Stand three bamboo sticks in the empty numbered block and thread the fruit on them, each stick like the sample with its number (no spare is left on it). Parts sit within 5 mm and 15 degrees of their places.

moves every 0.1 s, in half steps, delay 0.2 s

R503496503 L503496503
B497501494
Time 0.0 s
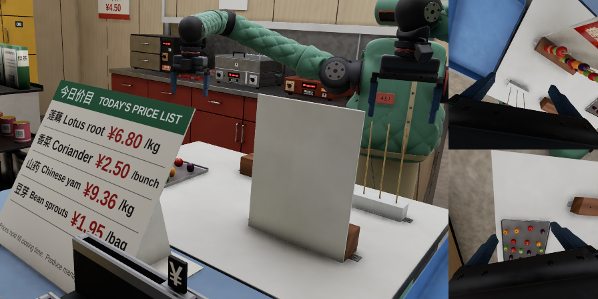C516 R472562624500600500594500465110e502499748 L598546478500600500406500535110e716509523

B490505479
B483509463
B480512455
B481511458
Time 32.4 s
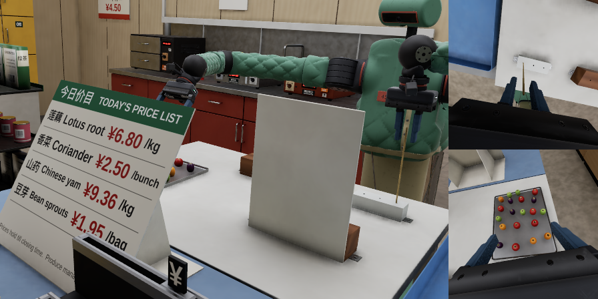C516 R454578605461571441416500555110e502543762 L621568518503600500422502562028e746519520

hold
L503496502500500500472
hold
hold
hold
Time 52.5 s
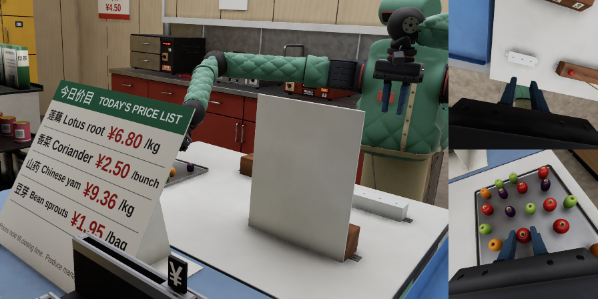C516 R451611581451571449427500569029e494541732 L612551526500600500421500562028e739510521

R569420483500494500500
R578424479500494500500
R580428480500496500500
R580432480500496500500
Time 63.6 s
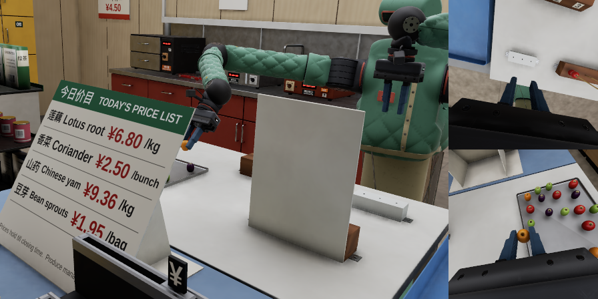C516 R478589566457571444421500561024e493532723 L612551526500600500421500562028e739510521

R583428489500498500500
R585430490500498500500
R585432490500498500500
R588434492500498500500e502470462
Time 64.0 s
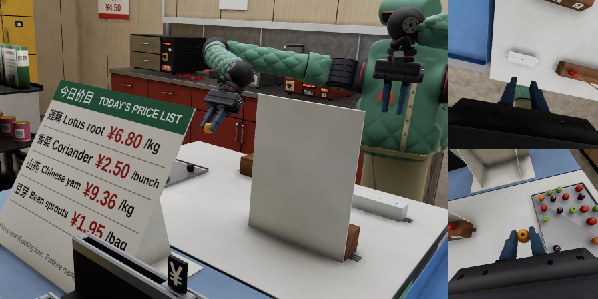C516 R495575564458571443420500560024e494527719 L612551526500600500421500562028e738510521

R591436496500498500500e504464463
R592440499500496500500e506466459
R594444503e506470459
R596450504e505470456
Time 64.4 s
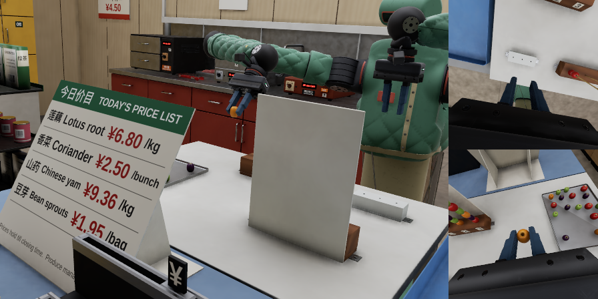C516 R515561563459570442419500558024e495520714 L612551526500600500421500562028e738510521

R599452506500498500500e507470453
R600460508e509466454
R604468513501498498500
R605476516500496500500
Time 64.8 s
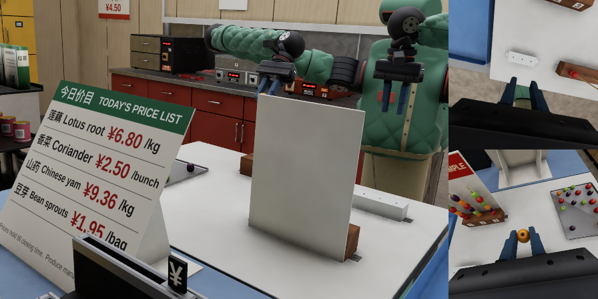C516 R536552564459570442418500557024e496512706 L612551526500600500421500562028e738510521

R606486517
R595498520
R586506519503498499500e512478449
R570510516e511482455
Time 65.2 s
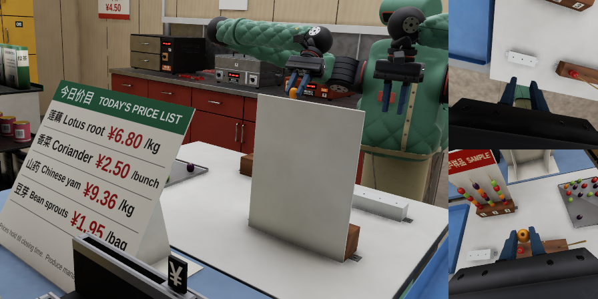C516 R558549568460570441417500556024e499506697 L612551526500600500421500562028e738510521

R548506510500498500500
R531502507
R516500505
R508498502
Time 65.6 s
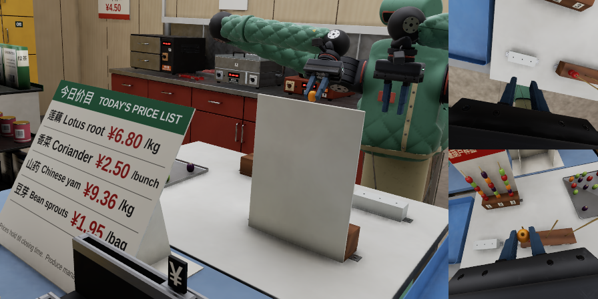C516 R569551570461571441416500555024e500503690 L612551526500600500421500562028e738510521

R506498501
hold
hold
hold
R493498484
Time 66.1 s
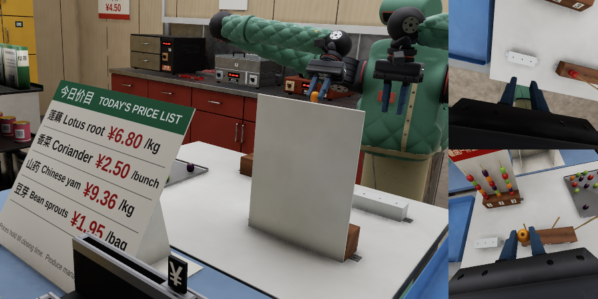C516 R570551570461571441416500554024e501503690 L612551526500600500421500562028e738510521

R481498470
R479500469
R483502474
R491504483
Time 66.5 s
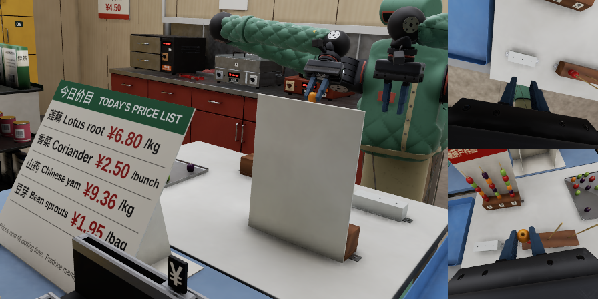C516 R566552565461571441416500554024e500504688 L612551526500600500421500562028e738510521

R499506495
R502512501
R503518502e500508488
R504532500
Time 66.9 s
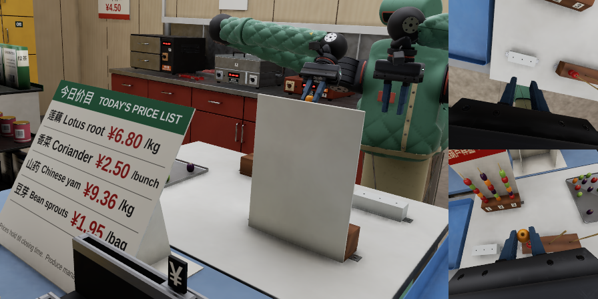C516 R564554563461571441416500554024e500506687 L612551526500600500421500562028e738510521

R503548499
R501572498
R501584498
R503592499e496542472
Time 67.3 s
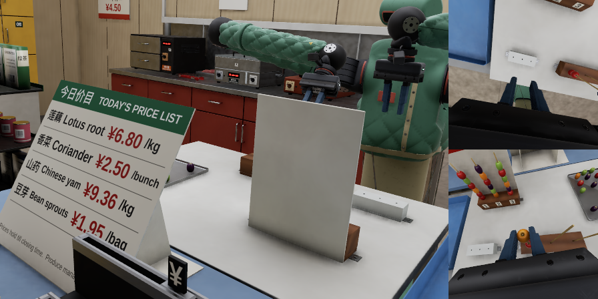C516 R565563563461571441416500554024e500508686 L612551526500600500421500562028e738510521

R503584499
R503570502
R503550502
R503530502
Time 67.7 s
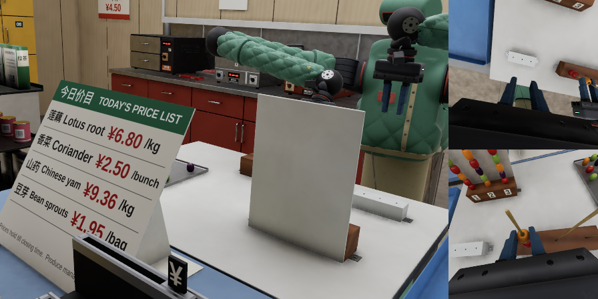C516 R564584562461571441416500555024e498519681 L612551526500600500421500562028e738510521

R504516500500500500517
hold
hold
R502496501
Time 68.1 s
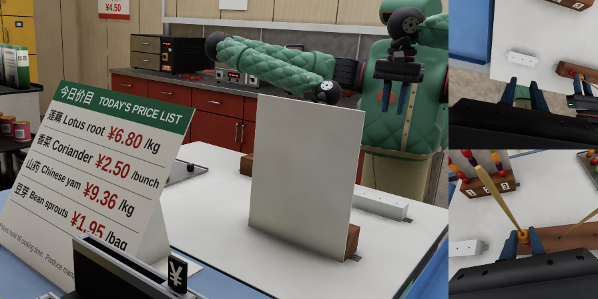C516 R564590562461571441416500554032e498521680 L612551526500600500421500562028e738510521

hold
hold
hold
R513486517
R522478537
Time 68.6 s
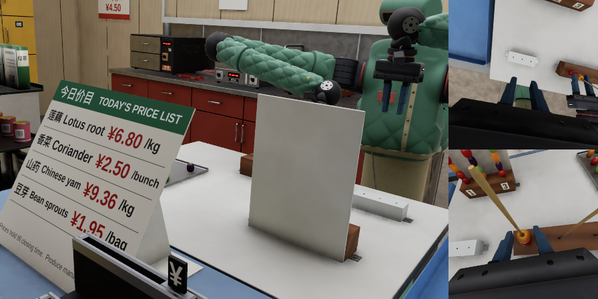C516 R564590562461571441416500554041e498521680 L612551526500600500421500562028e738510521

R512478558
R490486575500502500500e485504568
R463500582e481516598
R441508584e485534619
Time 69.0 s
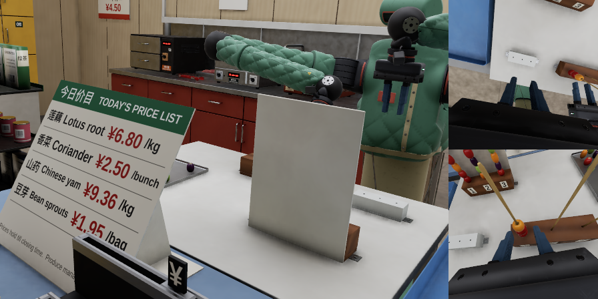C516 R565586574461571441416500555041e496521690 L612551526500600500422500562028e738510521

R428514578500502500500e488542630
R425514572e499540627
R422514565502502501500
R416516559
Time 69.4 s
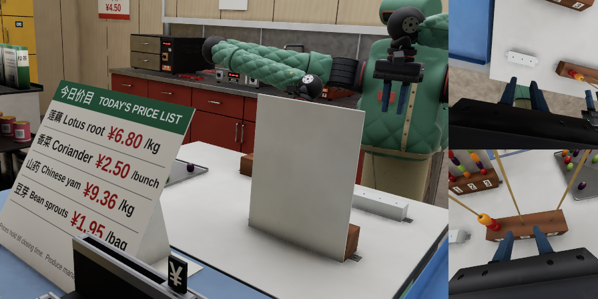C516 R550589591461571441417500556041e493528719 L612551527500600500421500562028e738510521

R410514549500502500500
R404514540500504500500
R398512523
R398510502499504502500
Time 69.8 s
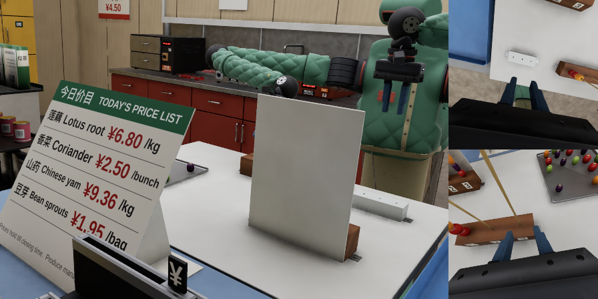C516 R533592601460571442418500557041e496536741 L612551526500600500421500562028e738510521

R399508482
R406508467500502500500
R409506453500502500500e489486461
R414504444e485476442
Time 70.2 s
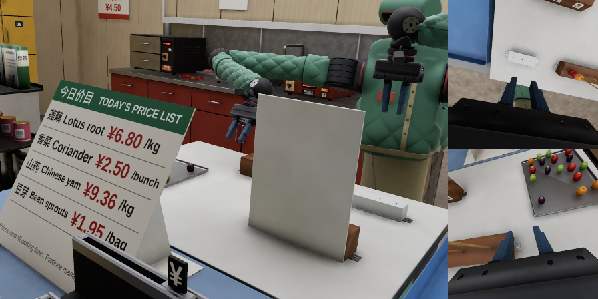C516 R507596599459571443419500559041e499541752 L612551526500600500421500562028e738510521

R417502436499504502500
R422504435
R424504429
R425506427500502500500
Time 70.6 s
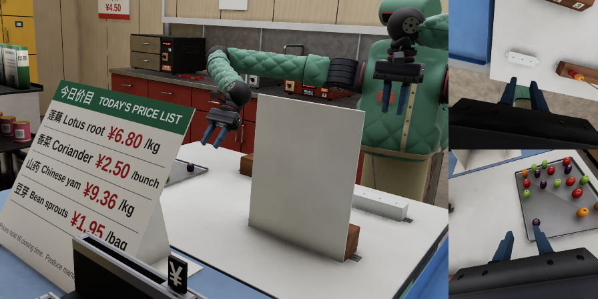C516 R488598586457571444420500560041e496537740 L612551526500600500421500562028e738511521

R429506427
R432508427499502502500e490482408
R428510425
R430510426499502502500
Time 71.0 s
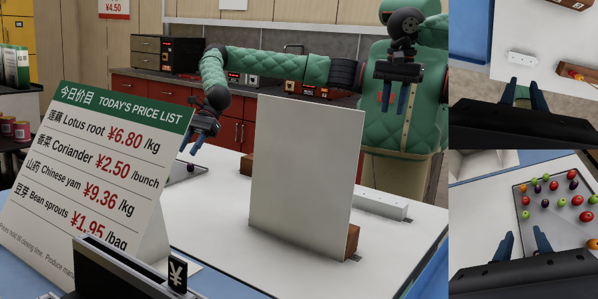C516 R473600571457571444421500561041e494535729 L612551526500600500421500562028e738511521

R435512433
R442512442500502500500
R457510456e502500427
R474510470e502504438
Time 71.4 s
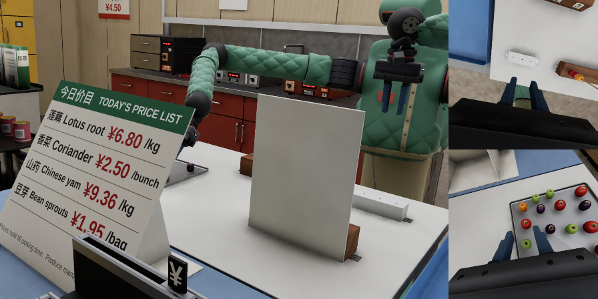C516 R457604556456571445421500562041e493533711 L612551526500600500421500562028e739510521

R485506482e502506457
R494504490e502506462
hold
hold
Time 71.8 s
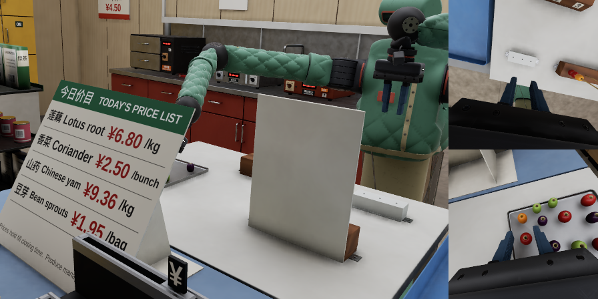C516 R450607549456571445422500562041e493532701 L612551526500600500421500562028e739510521

R502496501
hold
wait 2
R503514502
R502532504
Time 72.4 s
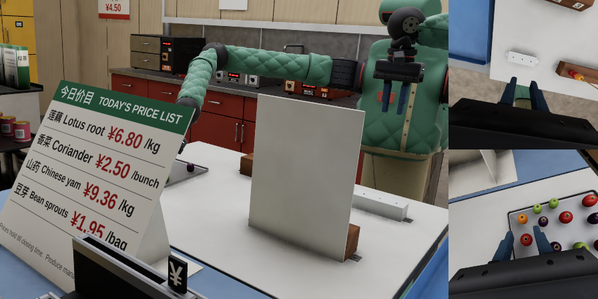C516 R450607549456571445422500562041e493532701 L612551526500600500421500562028e739510521

R502538504
R503532502
R502520501
R502510501
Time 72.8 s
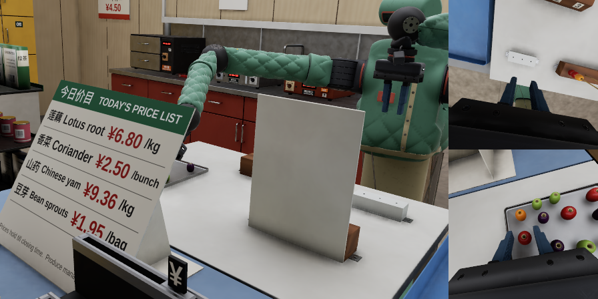C516 R450614549456571445422500562041e493536700 L612551526500600500421500562028e739510521

hold
hold
R503494502500500500484
R503496502
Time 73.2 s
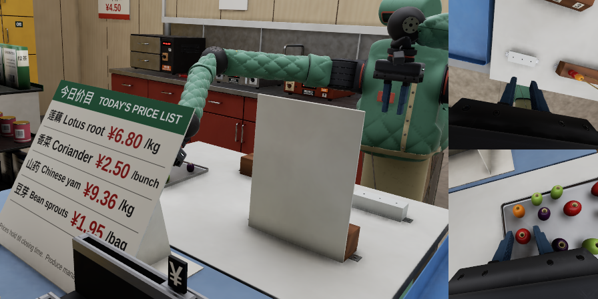C516 R450617549456571445422500562041e493537699 L612551526500600500421500562028e739510521

hold
hold
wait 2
R503472502
R506446501
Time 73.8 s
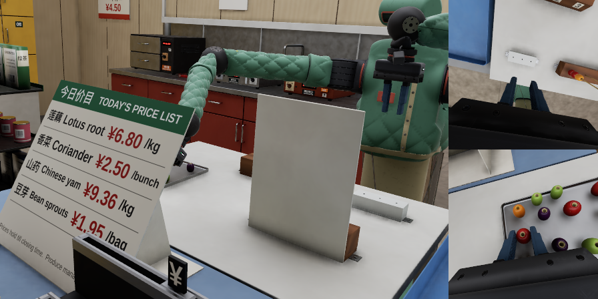C516 R450617549456571445422500562029e493537699 L612551526500600500421500562028e739510521

R525420501e503474499
R550408502e503466502
R571410505e503470507
R583422510500498500500e502478504
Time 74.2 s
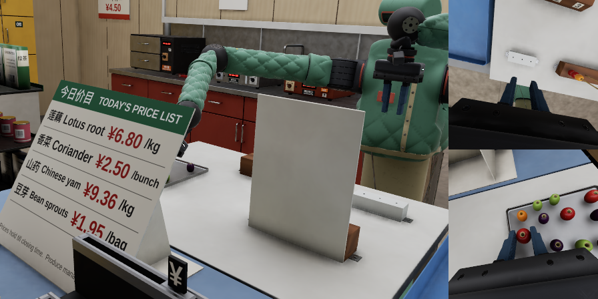C516 R452607549456571445422500562029e493533702 L612551526500600500421500562028e739510521

R589428511e502480504
R591432515500498500500e502480504
R593434516
R596434518500498500500
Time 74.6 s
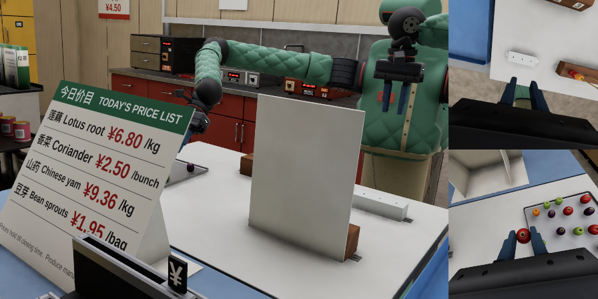C516 R469590551456571444421500561029e493527707 L612551526500600500421500562028e739510521

R595438520
R596438522501498498500
R598438523e505472496
R598444523500498500500
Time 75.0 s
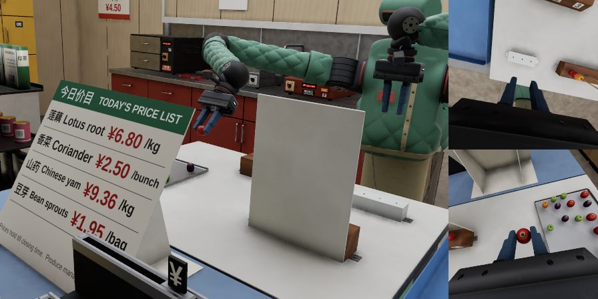C516 R489576555457570444421500561029e494523711 L612551526500600500421500562028e739510521

R600444524502496501500
R600446524
R601450525
R606452526500498500500e507468476
